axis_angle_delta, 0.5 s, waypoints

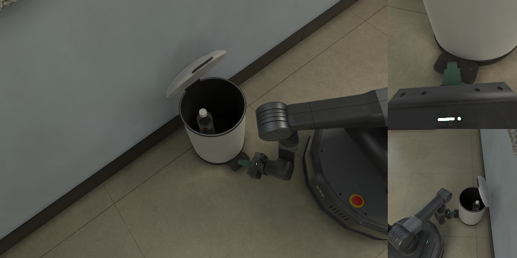R 272 476 49, 62 54 -57, 66 -75 0, 0. Camera -82 664 1332, 43 -4 -90, -38 -91 -14

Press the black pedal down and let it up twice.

position: 0.0 0.0 2.8; rotation: -0.78 0.63 -0.03 0.1; gripper: 0.0
